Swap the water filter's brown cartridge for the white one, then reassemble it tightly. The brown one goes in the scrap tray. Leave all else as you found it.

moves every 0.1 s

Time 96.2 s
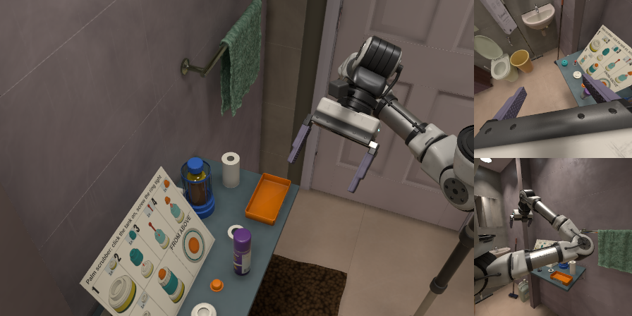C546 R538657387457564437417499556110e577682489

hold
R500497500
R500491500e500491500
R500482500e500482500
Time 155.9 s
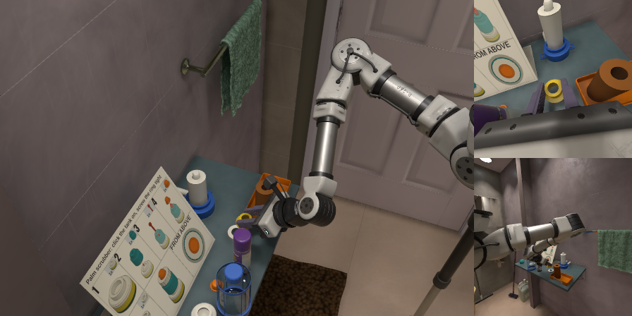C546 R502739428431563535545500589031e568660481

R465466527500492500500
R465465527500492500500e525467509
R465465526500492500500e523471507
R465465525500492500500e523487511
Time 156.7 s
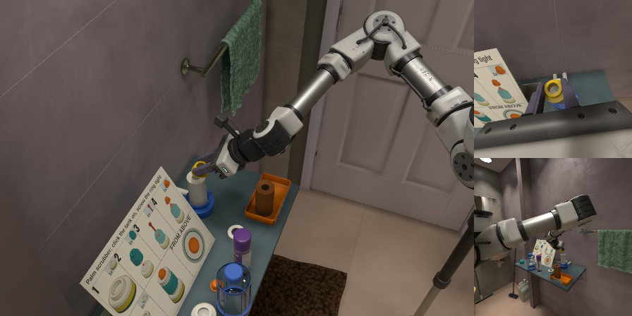C546 R474715449425563520525500597031e584648490

R486510510500496500500e499512503
R494513504
hold
hold
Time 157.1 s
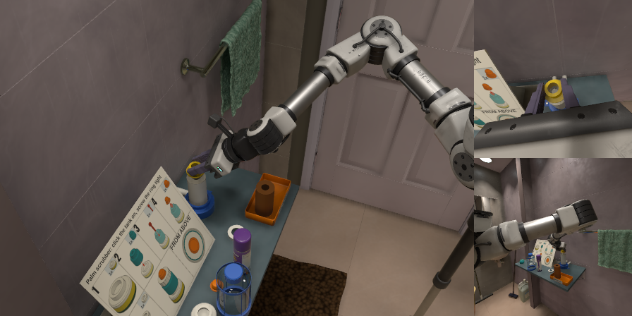C546 R471718450424563518523500597031e584651491

hold
R501502500500499500500
R501505500500499501500
R500509500
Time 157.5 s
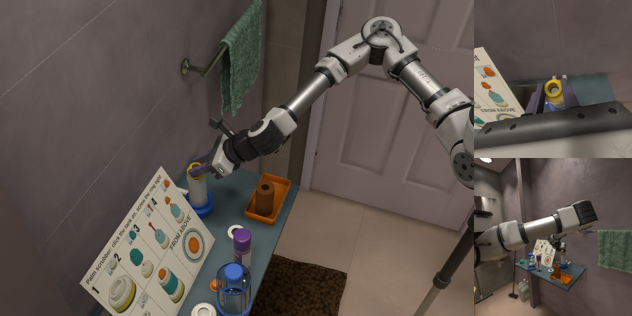C546 R472720450424562517522500598031e584652491

R500512499
R500513499
R500511500
R500507500
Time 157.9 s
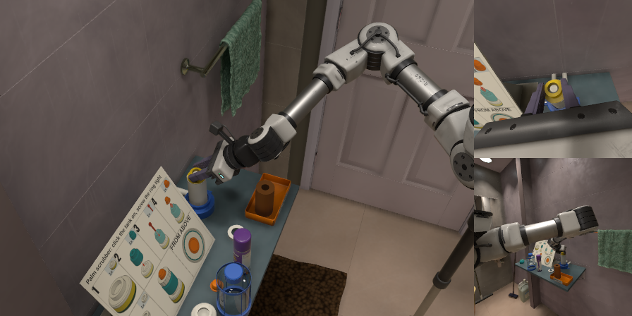C546 R471724450423562517522500598031e584656492

R500503500
hold
hold
R500502500
R500501500500500499517
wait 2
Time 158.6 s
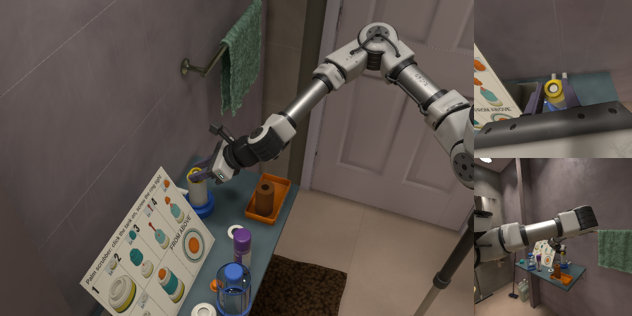C546 R471724450424563517522500598041e584656492

R500500500500500500500
hold
hold
R502499500500498499500
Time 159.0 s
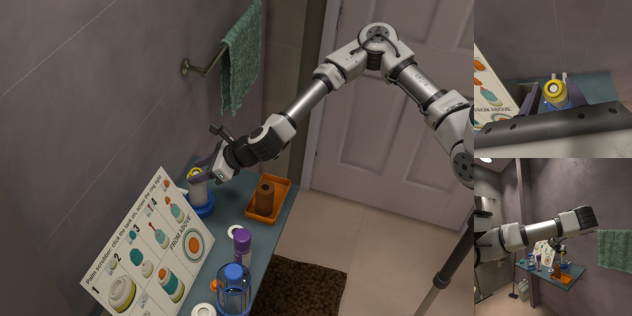C546 R471724450424563517522500598048e584656492

R509491496500490496500e512478501
R518481492499481492504e523466502
R524474488499475490500e530466504
R526474485499473489500e530473504
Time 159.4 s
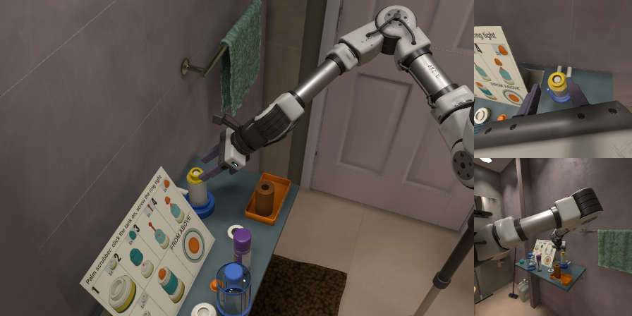C546 R479716447429571497496499600052e591646493

R527474480501470488500e524482503
R528474473502468487500e517502507
R527478464504466487500e503512506
R524486457505465488500
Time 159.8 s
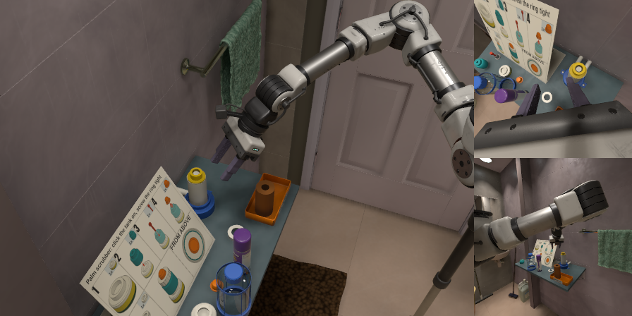C546 R490707435449582475454499589052e598644495

R519494452506464488500
R514501451508465489500
R509505452509466490500
R507508454511466491500
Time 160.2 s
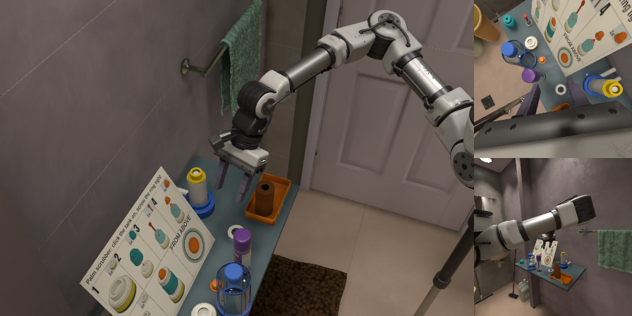C546 R495707416476591467418499557052e585647490

R506509455511466493500
R505510456512466495500
R504509456513467496500
R503508457513467497500
